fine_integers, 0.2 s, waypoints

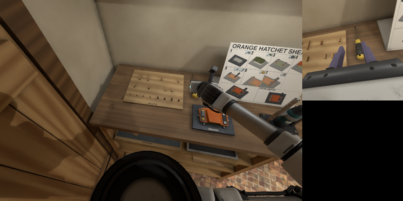R 716 -286 133, 81 -17 -56, -19 -98 1, 46. Base. Camera 244 -6 631, 61 -5 -79, -9 -100 0
71576,-28574,13326,26757,-2574,14252,4570,0,0,0

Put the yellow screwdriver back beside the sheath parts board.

71454,-28516,13516,26757,-2582,14252,4570,-10,-12,0
